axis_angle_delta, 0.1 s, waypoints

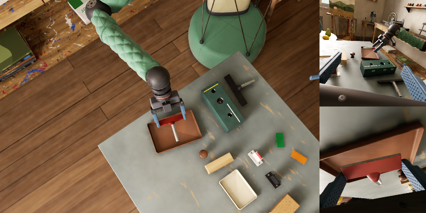R 837 -393 876, 56 19 -81, -25 97 6, 100. L 806 126 1054, 14 -99 -7, -99 -14 -4, 110. Camera 1182 -368 2133, -31 -5 -95, 2 100 -6

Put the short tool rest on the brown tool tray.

right position: 0.0 0.0 -0.9; rotation: -0.59 -0.31 0.75 4.7; gripper: 8.5
left position: 0.0 0.0 0.0; rotation: -0.75 -0.66 0.03 0.1
